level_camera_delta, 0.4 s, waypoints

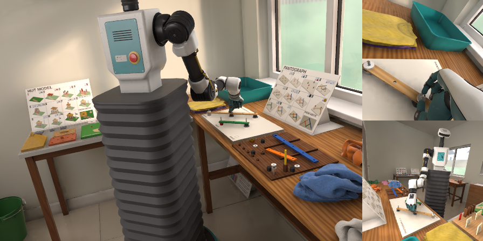R 223 595 1703, -18 98 3, 39 5 92, 6, tips 18 31 107, 19 61 108, 7 44 68, -10 41 61, -22 40 55. Base. Camera 634, -4 34 94, 99 12 0

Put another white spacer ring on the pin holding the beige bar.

R500500500500500500502t500498500i500502500m500500501r501500501l501500501 B500500500
